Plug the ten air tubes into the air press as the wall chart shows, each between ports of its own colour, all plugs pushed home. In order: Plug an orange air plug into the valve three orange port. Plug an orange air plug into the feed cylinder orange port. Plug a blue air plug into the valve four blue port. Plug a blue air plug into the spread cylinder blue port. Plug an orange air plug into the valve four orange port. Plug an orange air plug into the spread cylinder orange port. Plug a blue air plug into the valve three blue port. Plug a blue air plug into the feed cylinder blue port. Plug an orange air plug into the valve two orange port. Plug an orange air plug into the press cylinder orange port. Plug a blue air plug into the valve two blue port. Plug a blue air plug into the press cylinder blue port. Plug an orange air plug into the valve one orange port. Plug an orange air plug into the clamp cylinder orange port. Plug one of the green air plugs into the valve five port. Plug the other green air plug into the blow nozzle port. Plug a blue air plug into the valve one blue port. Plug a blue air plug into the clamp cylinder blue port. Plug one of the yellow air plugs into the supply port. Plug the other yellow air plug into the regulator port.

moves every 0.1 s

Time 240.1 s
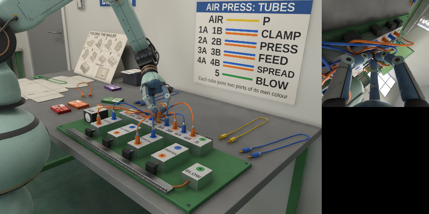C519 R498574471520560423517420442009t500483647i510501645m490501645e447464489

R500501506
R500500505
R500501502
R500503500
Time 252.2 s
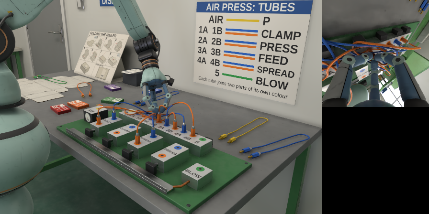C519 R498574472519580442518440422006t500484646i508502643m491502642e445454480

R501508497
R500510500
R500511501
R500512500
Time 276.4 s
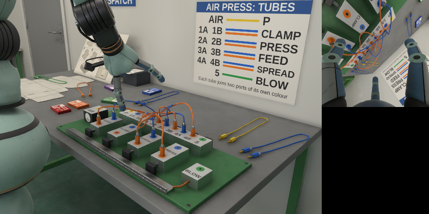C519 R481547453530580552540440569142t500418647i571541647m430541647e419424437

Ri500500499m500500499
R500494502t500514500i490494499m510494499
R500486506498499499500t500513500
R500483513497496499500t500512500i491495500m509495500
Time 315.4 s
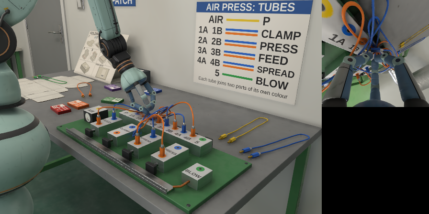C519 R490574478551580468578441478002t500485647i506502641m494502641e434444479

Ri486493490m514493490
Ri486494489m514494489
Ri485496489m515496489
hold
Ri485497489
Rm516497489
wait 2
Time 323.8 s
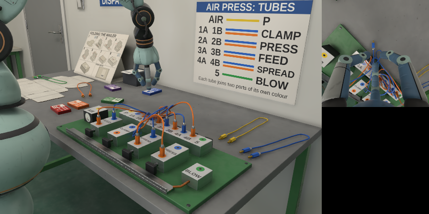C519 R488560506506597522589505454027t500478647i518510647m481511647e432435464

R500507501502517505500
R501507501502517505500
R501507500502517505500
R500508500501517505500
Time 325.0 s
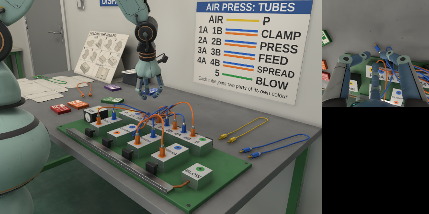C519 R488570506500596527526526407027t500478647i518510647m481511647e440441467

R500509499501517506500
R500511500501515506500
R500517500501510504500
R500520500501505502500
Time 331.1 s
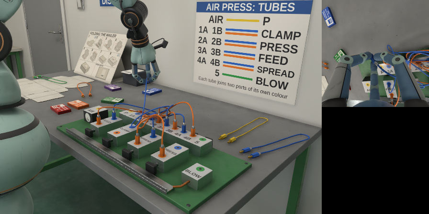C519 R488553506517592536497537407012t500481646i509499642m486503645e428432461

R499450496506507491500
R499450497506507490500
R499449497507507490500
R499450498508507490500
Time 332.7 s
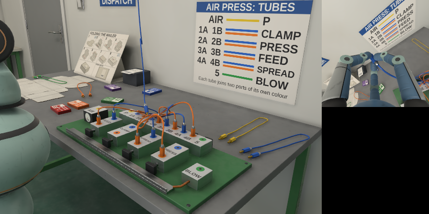C519 R484465513569539560500584445012t500481646i509499642m486503645e371420428

R486474537509496499500t500500501
R490485525506497500500t500501501
R496494509t500502501
hold
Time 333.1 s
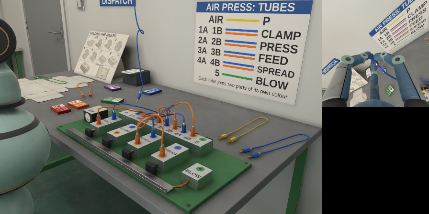C519 R481460522567535565502587451012t500481647i509499642m486503645e374419427

Rt500503499
hold
hold
hold
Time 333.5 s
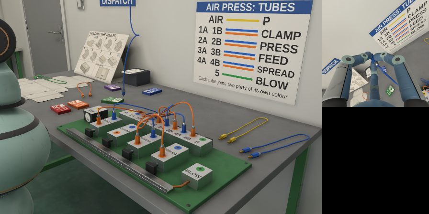C519 R481460522567535565502587452012t500482647i509499642m486504645e374419426

hold
hold
hold
hold
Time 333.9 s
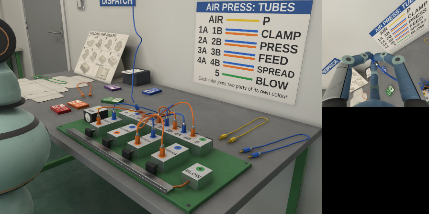C519 R481459522567535565502587452012t500482647i509499642m486504645e374419426

hold
hold
hold
hold
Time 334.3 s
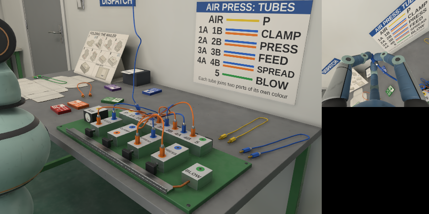C519 R481460522567535565502587451012t500482647i509499642m486504645e374419426

hold
hold
hold
hold
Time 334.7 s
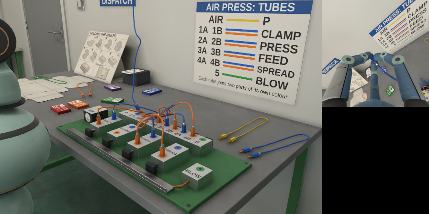C519 R481460522567535565502587451012t500482647i509499642m486504645e374419426

hold
hold
hold
hold
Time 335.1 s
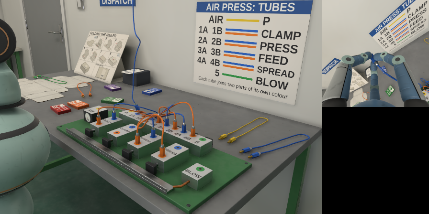C519 R481460522567535565502587451012t500482647i509499642m486504645e374419426

hold
hold
hold
hold
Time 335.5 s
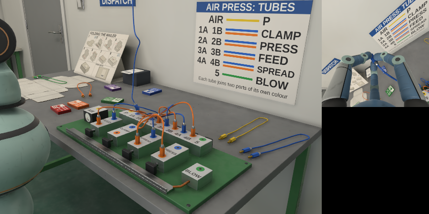C519 R481460522567535565502587451012t500482647i509499642m486504645e374419426

hold
hold
hold
hold
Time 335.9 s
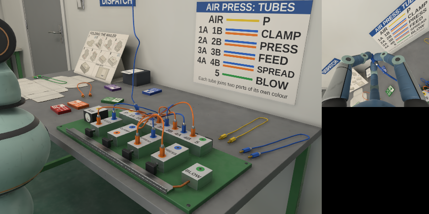C519 R481460522567535565502587451012t500482647i509499642m486504645e374419426

hold
hold
hold
hold
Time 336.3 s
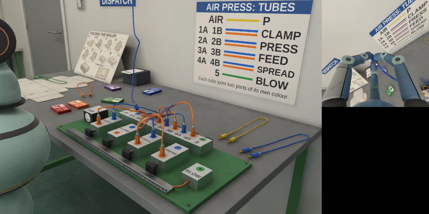C519 R481460522567535565502587451012t500482647i509499642m486504645e374419426

hold
hold
hold
R492497521503498502500
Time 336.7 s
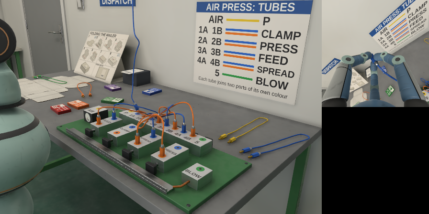C519 R480459523567535566502588452012t500482647i509499642m486504645e374419426

R485495541506495504500
R483499549507495505500
R484502549506496506500
R486508545504496507500
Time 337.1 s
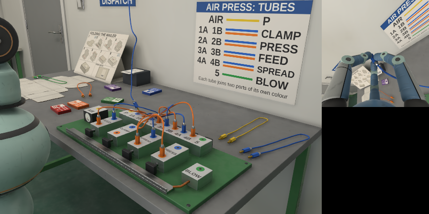C519 R474460544560533573497592460012t500482647i509499642m486504645e383418431

R488513540502498508500
R493523533500500508500
R500535523498503509500
R508543512497506510500
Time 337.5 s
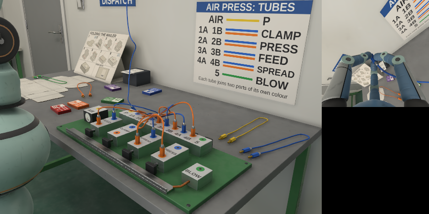C519 R472473557557541571484590460012t500482647i509499642m486504645e392418441

R514546500497508510500
R518545492497510509500
R521544488496512508500
R525543487496513507500
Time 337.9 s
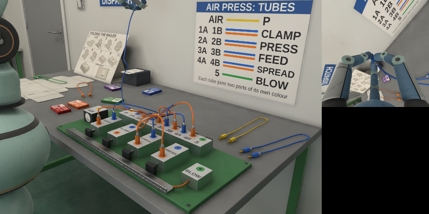C519 R481493553561553559466585460012t500482647i509499642m486504645e399420451

R527542486497513507500
R529539484497514506500
R529537482497514506500
R530536481497514506500
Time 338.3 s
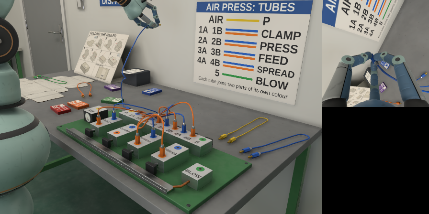C519 R494511545566561544449579465012t500482647i509499642m486504645e407424460

R532535481498515505500
R532534482498515504500
R532534481498514504500
R532533481499514503500
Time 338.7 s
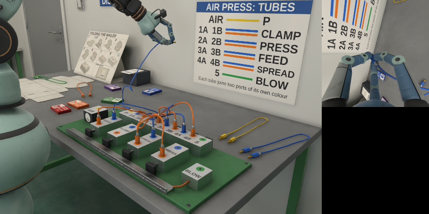C519 R509526537569567527437574476012t500482647i509499642m486504645e417430469

R533533480499515503500
R533533481499514503500
R532533481499514502500
R533534480499514501500
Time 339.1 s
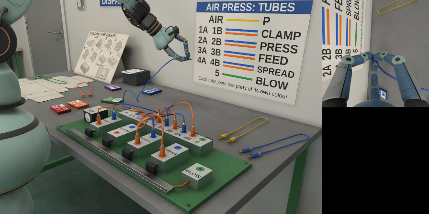C519 R523541527570570511430571490012t500482647i509499642m486504645e429439476

R533534481499513501500
R533534481500513501500
R532534481501513501500
R532534481501513500500
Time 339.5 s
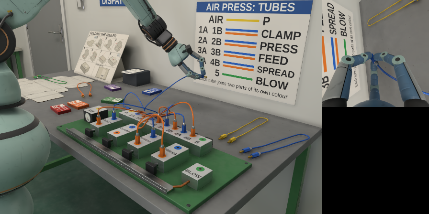C519 R538557518569572497428569504012t500482647i509499642m486504645e442452481

R532535481500512500500
R530536482500511500500
R529537482501511499500
R525537484501510499500
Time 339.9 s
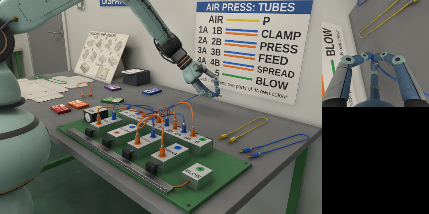C519 R552573510568572486430569517012t500482647i509499642m486504645e454468483

R520535486501508500500
R514531489500505500500
R509526492499502500500
R505521494
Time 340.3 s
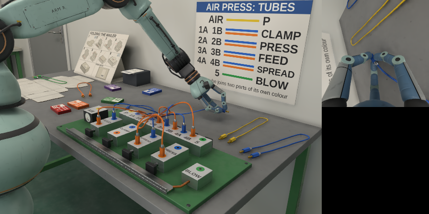C519 R557586505566573481431569522012t500482647i509499642m486504645e461481484

R502518496500500501500
R500515498500501501500
R500512499
R499508500
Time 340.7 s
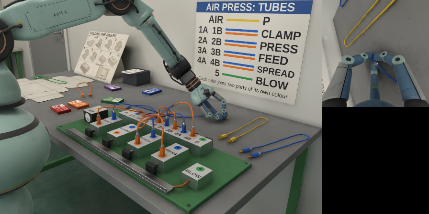C519 R558593504565573480430568522012t500482647i509499642m486503645e463487484

hold
R500501500
hold
Rt500499500i487497493m514496493
R500499500i493499497m507499497
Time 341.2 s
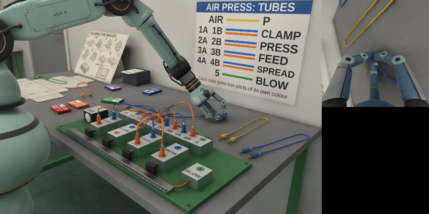C519 R557593504565573480430568522012t500481647i509499642m486503645e463487484

R500497500t500501500i500501500m500501500
R500496500t500499500i502502500m498501500
R499497500t500497500i503502500m497502500
R498497501
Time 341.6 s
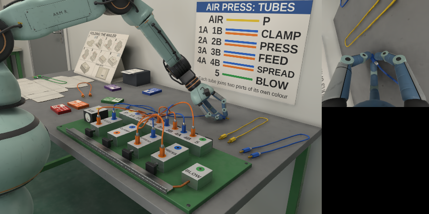C519 R557592504565573480430568522016t500480647i511500642m484504645e463486484

R496495501i501501500
R494492502i503505502m499503501
R492488503t500501499i505507503m499504501
R490487503i505508503m499504501
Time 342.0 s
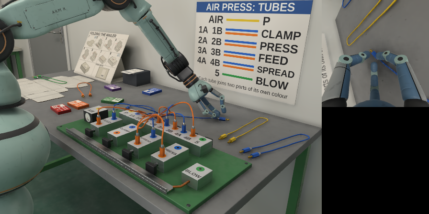C519 R555588505565573480430568522021t500478647i514504644m483507645e461482485

R489486503i504506503m499503501
R491490502m499502501
R496495501i502502501
Rm500501500
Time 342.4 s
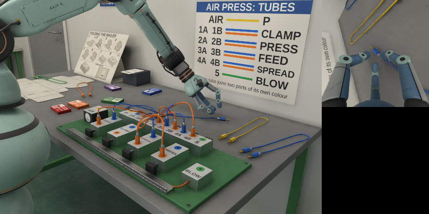C519 R551584506565573480430568522026t500479646i518510646m482510646e458477485

Rm500501500
Rt500499500i502501500m499502500
R497493500499499500500t500488500i511507500m489507500
R493484501498497500500
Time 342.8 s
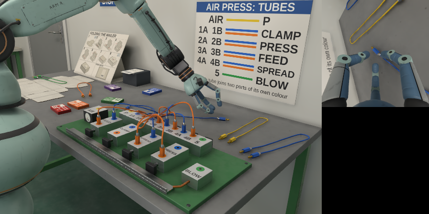C519 R550582506565573480430568520037t500473646i523513646m477513646e458476485

R491481500496493501500t500490500
R492485499494488502500
R493488498492485503500
R493490498491485503500
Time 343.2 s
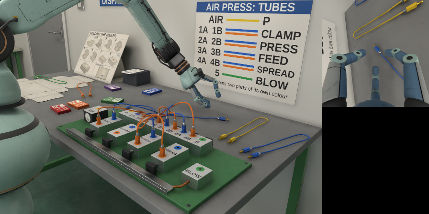C519 R547575506567573485426567500051t500466646i529517646m471517646e455468483

R493490497491485503500
R493491497491484503500
R493491497491484502500
R493492497491485502500
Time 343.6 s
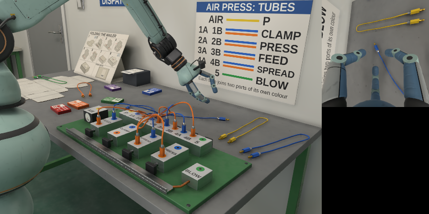C519 R543571505567574491427563473052t500466646i529517646m471517646e452462480

R493492497491485502500
R493492497491484502500
R493492497491484502500
R493492497492485502500
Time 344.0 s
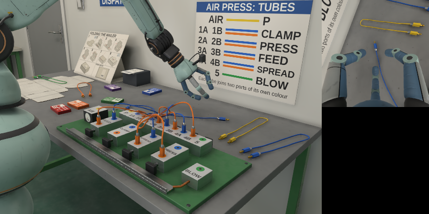C519 R540568504567575497435555448052t500466646i529517646m471517646e450456477

R493493497492485502500
R493493497491484501500
R493493497491484501500
R493493497492485502500
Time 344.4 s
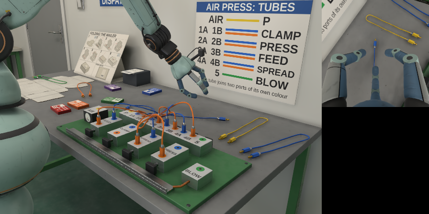C519 R537564503565576503450546427052t500466646i529517646m471517646e447452474

R493493497492485501500
R493494497491484501500
R493494497491484501500
R493495497492484501500
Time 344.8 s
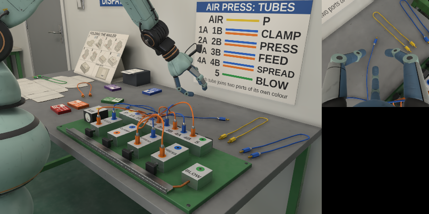C519 R534562501563577508469534411052t500466646i529517646m471517646e445447471

R493495496492484501500
R493495496492484500500
R492495497492484500500
R492495497491485500500
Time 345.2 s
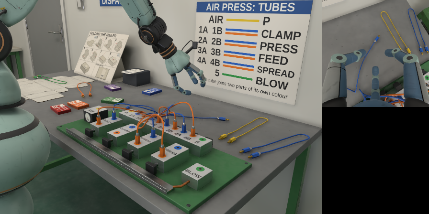C519 R530559500560579513492522403052t500466646i529517646m471517646e443444468

R493495497491484500500
R493496497492484500500
R492496496492484501500
R492496496492484500500
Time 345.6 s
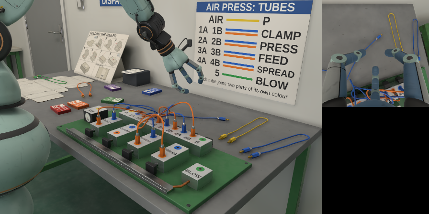C519 R527557499557580517517509402052t500466646i529517646m471517646e440441466

R492496497492484500500
R492496497492484500500
R492497496492484500500
R492497497492484500500
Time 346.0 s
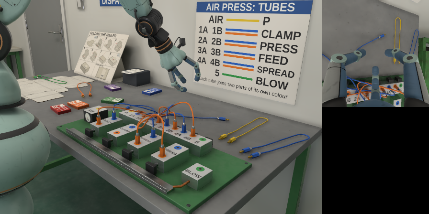C519 R523556497553583520540497409052t500466646i529517646m471517646e438439463

R492497497492484500500
R492498496492484500500
R492498496492484499500
R492497497492484499500
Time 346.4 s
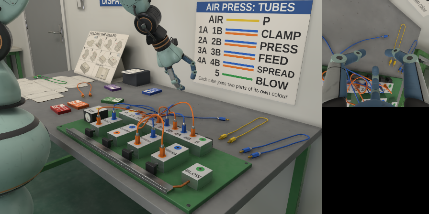C519 R520554496548585522562485423052t500466646i529517646m471517646e436437462

R492498497493484500500
R492499496493484500500
R492499496492483500500
R492498497492483500500
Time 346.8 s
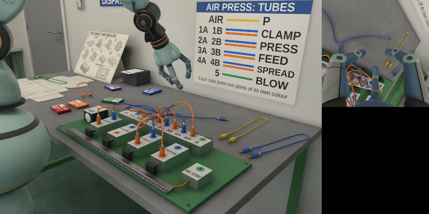C519 R516554495543587524579477443052t500466646i529517646m471517646e435435460

R491498497493484499500
R491499497493484499500
R492499496493484500500
R491499496493484500500
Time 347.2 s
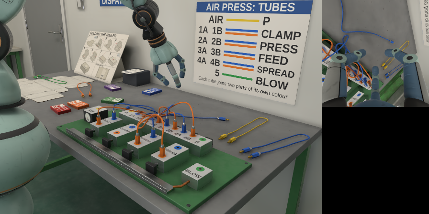C519 R512553493538589524590471467052t500466646i529517646m471517646e433433459

R491499497493484500500
R491500497492483500500
R491500496492483500500
R491500496493484500500
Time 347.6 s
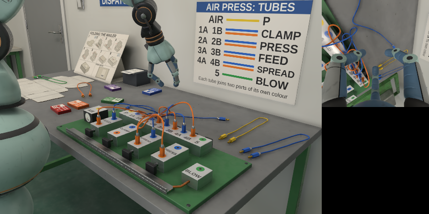C519 R507553491532592523595468495052t500466646i529517646m471517646e431432458

R491500497493484500500
R491500497493483501500
R491500497493483501500
R491501496494484501500
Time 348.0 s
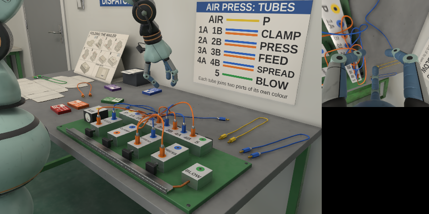C519 R503553490526594520593470522052t500466646i529517646m471517646e430432457

R490501496494483501500
R490502497493483501500
R490503497493483501500
R490503496493484501500
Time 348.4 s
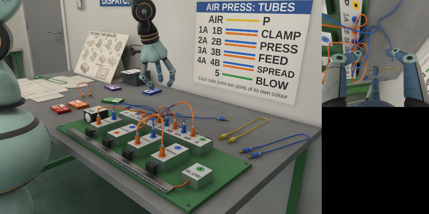C519 R499554488520596517584474548052t500466646i529517646m471517646e429431457

R490504496493484502500
R490505496493483503500
R489510496494486504500
R488516496496491504500
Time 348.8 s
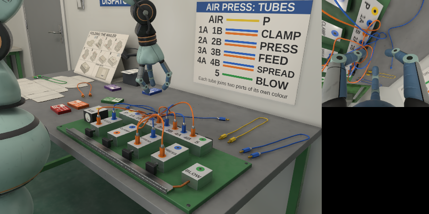C519 R494558486513599511572483568052t500466646i529517646m471517646e430432458

R490514497497496504500
R495507498
hold
hold
R500502500
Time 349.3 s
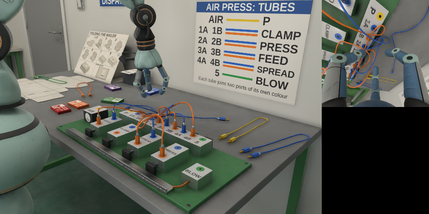C519 R491561485510599510571486570052t500466646i529517646m471517646e432433459

R500513500
R499524499
R498528499
R499526499
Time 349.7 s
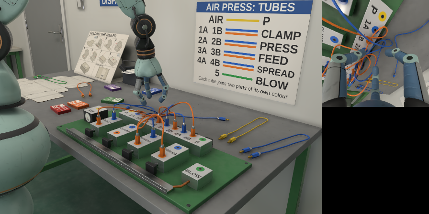C519 R491569485510599510571487569052t500466646i529517646m471517646e437437462

R499522499
R499518499
R500514500
R501511501
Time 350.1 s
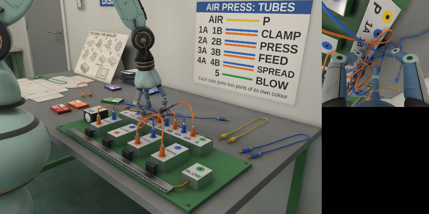C519 R491578485509599510571487569052t500466646i529517646m471517646e442442464

R503506503
R505502505
R506500506
R506500506
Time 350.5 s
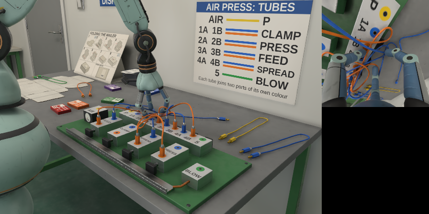C519 R493579487510599510571486569052t500466646i529517646m471517646e444444465

R506500506
R506500506
R506500507
R506500507
